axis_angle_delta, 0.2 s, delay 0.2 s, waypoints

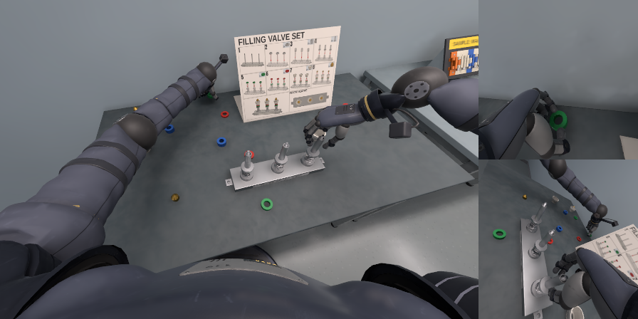R 446 -214 124, -1 0 -100, 34 94 0, 27, tips 15 26 124, 23 68 125, 6 68 125, -10 41 66, -22 40 59. L 795 177 21, 26 -22 -94, -64 -77 0, 19, tips 17 -23 107, 17 -69 108, 6 -45 63, -10 -42 56, -22 -42 51. Base. Camera 121 4 504, 55 3 -83, 6 -100 0

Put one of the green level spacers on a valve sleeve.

right position: 0.1 0.1 5.6; gripper: 2.7; index: 0.0 -0.1 0.0; ring: 0.0 -0.1 0.0; little: 0.0 0.0 0.0
left position: 0.0 0.0 0.0; rotation: 0.29 0.43 -0.86 0.4; gripper: 0.4; thumb: 0.0 -0.6 -0.3; index: 0.1 0.8 -0.3; middle: 0.0 0.0 0.0; ring: 0.0 0.0 0.0; little: 0.0 0.0 0.0
base: 0.0 0.0 0.0
